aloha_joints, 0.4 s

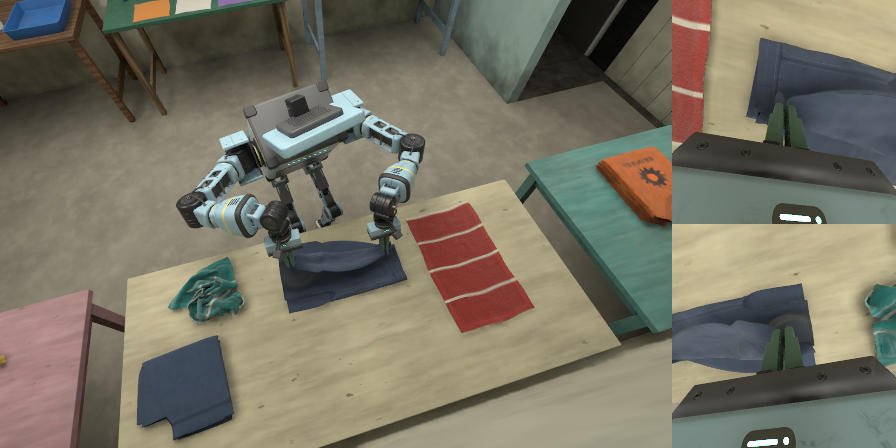R joints 148 42 -91 93 -87 95 -119, 592 -244 1015, 30 -6 -95, -18 -98 0, 5. L joints 133 23 -87 80 83 -85 46, 648 101 912, 30 -5 -95, -20 -98 -1, 5. Torso joints 289. Base. Camera 1062 -262 2000, -47 19 -86, 44 89 -4
[2.313, 0.396, -1.525, 1.394, 1.455, -1.486, 0.804, 0.04, 2.585, 0.731, -1.589, 1.622, -1.526, 1.661, -2.077, 0.04, 0.289, 0.000, 0.000, 0.000]

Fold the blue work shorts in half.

[2.324, 0.405, -1.519, 1.406, 1.412, -1.451, 0.812, 0.00, 2.601, 0.727, -1.585, 1.623, -1.567, 1.647, -2.077, 0.05, 0.289, 0.000, 0.000, 0.000]
